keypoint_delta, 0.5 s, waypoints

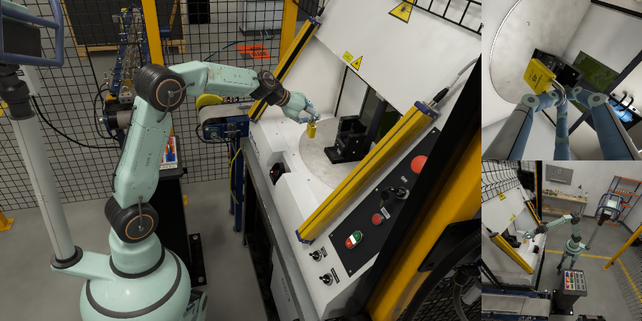R 277 613 978, 80 57 18, 56 -82 12, 1, tips 0 -5 146, 8 6 145, -9 6 145. Base. Camera 929, 1 64 77, 100 -2 0

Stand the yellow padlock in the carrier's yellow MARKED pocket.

R333482535449547486452562487t500505498i500498500m500499500 B500500500
